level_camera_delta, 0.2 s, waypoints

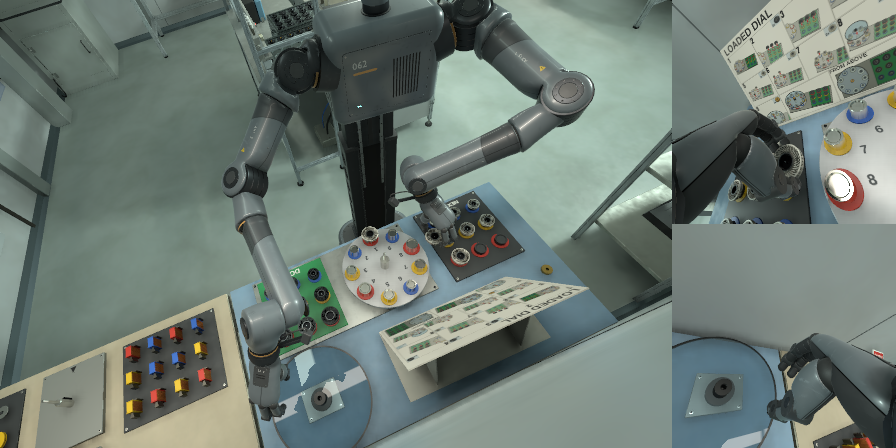R -237 811 78, 1 100 1, -20 1 -98, 46, tips 16 16 124, 26 77 124, 6 78 125, -13 40 66. L 178 854 489, 0 100 0, -70 0 72, 47, tips 16 -15 123, 26 -78 125, 6 -79 125, -13 -42 57. Base. Camera 932, -11 83 54, 99 14 0

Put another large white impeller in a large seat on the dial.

R500500501500500500501t500499500i500500500m500500500r500500499 L440525500501502500485t502487498i499506499m500507498r500500500 B501500500
